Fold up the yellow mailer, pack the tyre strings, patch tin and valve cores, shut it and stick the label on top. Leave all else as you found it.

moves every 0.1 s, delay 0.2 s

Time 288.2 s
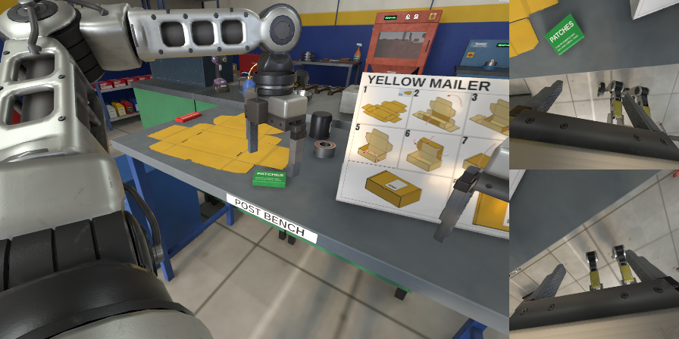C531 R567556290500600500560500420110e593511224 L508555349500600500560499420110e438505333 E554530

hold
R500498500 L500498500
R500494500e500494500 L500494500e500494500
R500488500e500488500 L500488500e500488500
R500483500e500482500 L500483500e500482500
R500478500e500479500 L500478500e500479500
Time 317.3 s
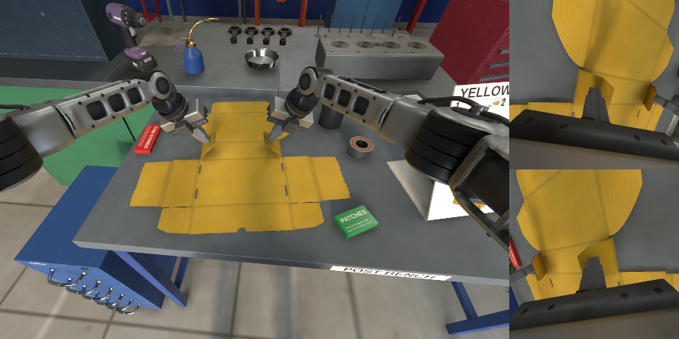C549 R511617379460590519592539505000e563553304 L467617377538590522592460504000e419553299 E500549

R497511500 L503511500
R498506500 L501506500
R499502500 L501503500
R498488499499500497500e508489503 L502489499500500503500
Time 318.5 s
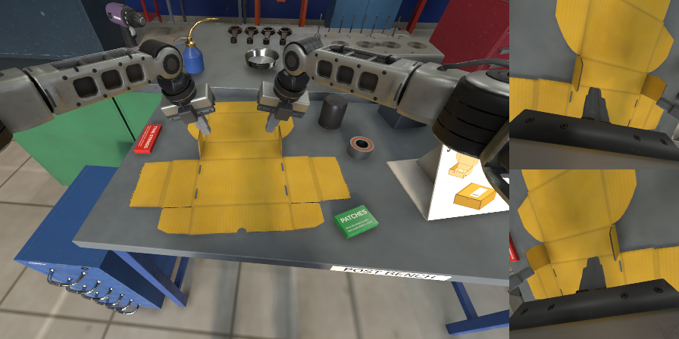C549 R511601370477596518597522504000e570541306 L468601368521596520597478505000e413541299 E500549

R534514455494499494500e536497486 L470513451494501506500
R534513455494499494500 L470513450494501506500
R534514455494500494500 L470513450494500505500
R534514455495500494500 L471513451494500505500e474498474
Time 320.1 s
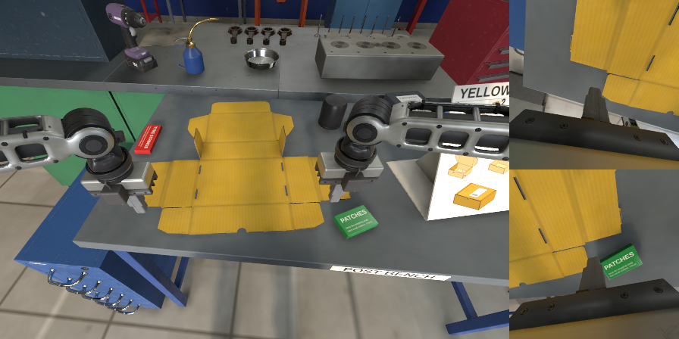C549 R546615325500600500600500504000e605542289 L438616318500600500600500505000e384540274 E500549

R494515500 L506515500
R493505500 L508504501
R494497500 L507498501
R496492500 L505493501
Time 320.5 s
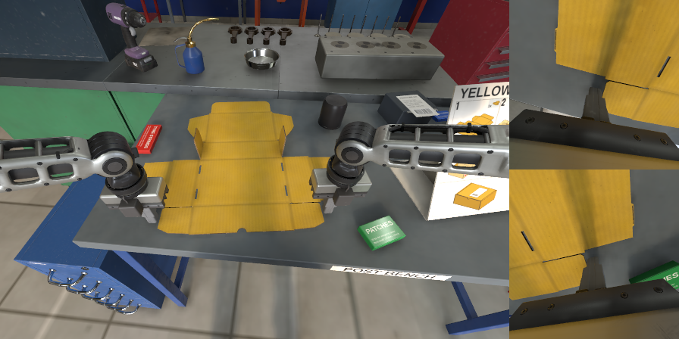C549 R544626325500600500600500504000e602546290 L441626318500600500600500505000e387545277 E500549

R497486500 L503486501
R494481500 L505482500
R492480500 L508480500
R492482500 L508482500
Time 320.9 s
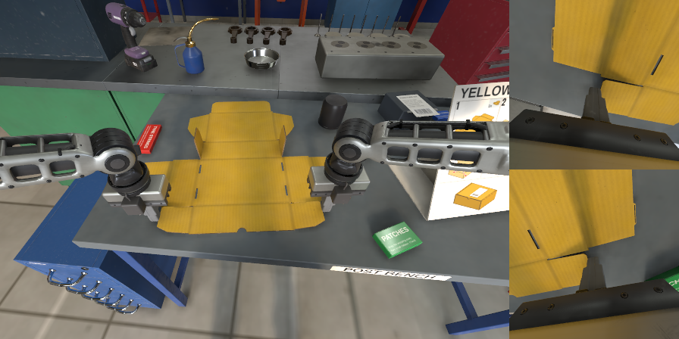C549 R543623325501600500600499504000e602545290 L442623318500600500600500505000e387544278 E500549

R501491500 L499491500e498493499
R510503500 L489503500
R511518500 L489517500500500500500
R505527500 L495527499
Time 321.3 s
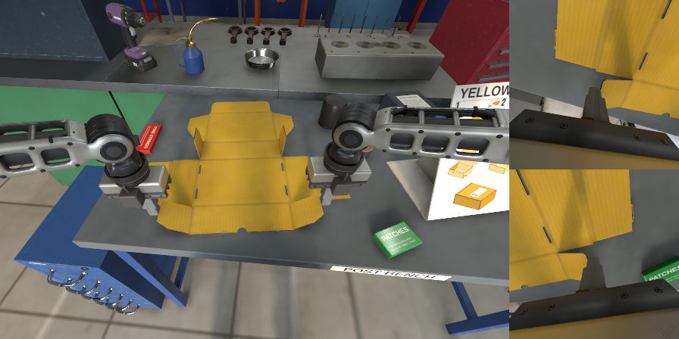C549 R542617325500600500600500505000e602542291 L444617318500600500600500505000e387542278 E500549

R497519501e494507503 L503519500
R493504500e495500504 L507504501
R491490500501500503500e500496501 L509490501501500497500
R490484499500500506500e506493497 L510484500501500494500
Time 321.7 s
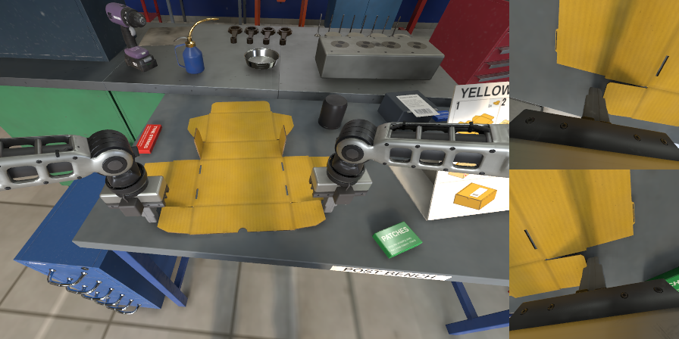C549 R544625325500600500600500505000e602546290 L441625318500600500600500505000e387544277 E500549

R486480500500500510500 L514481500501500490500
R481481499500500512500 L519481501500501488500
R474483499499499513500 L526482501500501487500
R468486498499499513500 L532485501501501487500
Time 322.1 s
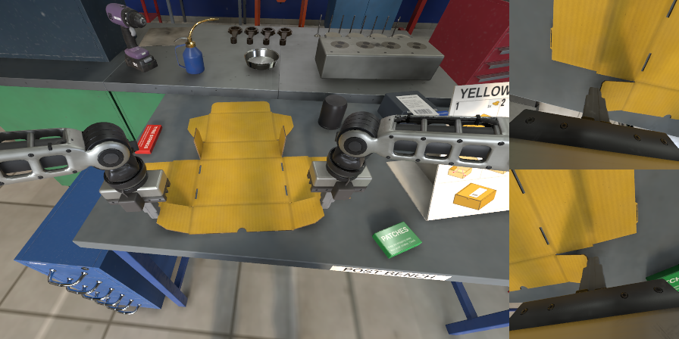C549 R541620325493600500600507504000e604544289 L444620318506600501600493505000e386543276 E500549

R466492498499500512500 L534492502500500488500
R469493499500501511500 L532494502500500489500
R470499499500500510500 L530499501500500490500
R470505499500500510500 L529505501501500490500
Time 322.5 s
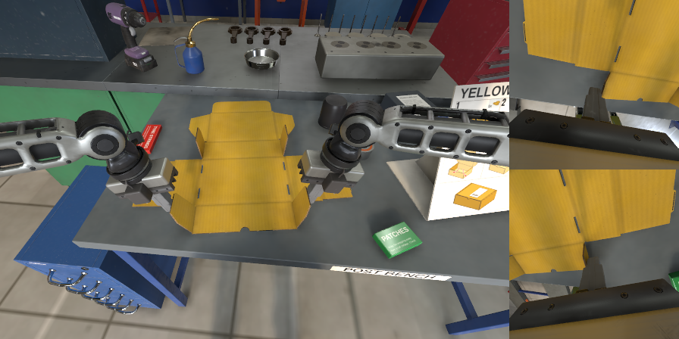C549 R529613324476597498597524505000e604544289 L456613319524597501597476505000e386543276 E500549

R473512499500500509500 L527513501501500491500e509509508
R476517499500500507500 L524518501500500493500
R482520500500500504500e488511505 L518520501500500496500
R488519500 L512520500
